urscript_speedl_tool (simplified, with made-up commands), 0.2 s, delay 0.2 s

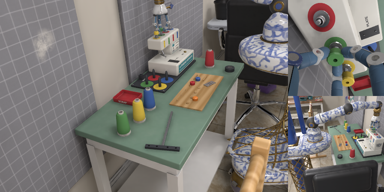R 57 472 1619, -1 100 0, 11 0 -99, 21, tips 0 -20 145, 16 9 146, -14 11 146. Base. Camera 1470, -5 50 87, 100 10 0

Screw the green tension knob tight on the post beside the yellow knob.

speedl(in_tool([-0.002, -0.001, 0.002, 0.01, 0.00, 2.15]), a=5)
rq_move(246)
set_thumb([0.000, 0.000, 0.000])
set_index([0.000, 0.000, 0.000])
set_middle([0.000, 0.000, 0.000])
set_base([0.000, 0.000, 0.00])
